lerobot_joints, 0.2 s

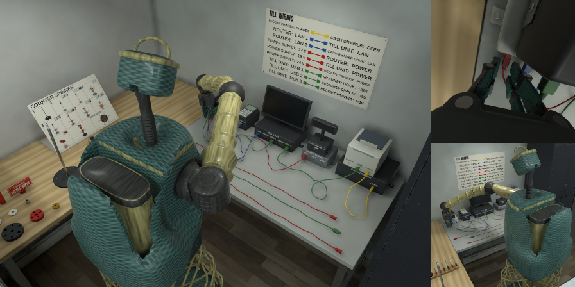R joints 99 -21 48 48 -57 -65 65, 831 332 38, 8 -6 -99, -10 -99 5, 23. Torso joints 679. Base. Camera -583 -715 1314, 62 44 -65, 56 -83 -3
{"j1.pos": 98.6, "j2.pos": -21.2, "j3.pos": 47.5, "j4.pos": 47.7, "j5.pos": -56.5, "j6.pos": -64.9, "j7.pos": 64.7, "grip.pos": 20, "t1.pos": 679.3, "forward.pos": 0.0, "left.pos": 0.0, "turn_left.pos": 0.0}

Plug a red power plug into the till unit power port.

{"j1.pos": 100.0, "j2.pos": -20.9, "j3.pos": 47.9, "j4.pos": 48.9, "j5.pos": -56.1, "j6.pos": -65.2, "j7.pos": 64.5, "grip.pos": 20, "t1.pos": 679.4, "forward.pos": 0.0, "left.pos": 0.0, "turn_left.pos": 0.0}
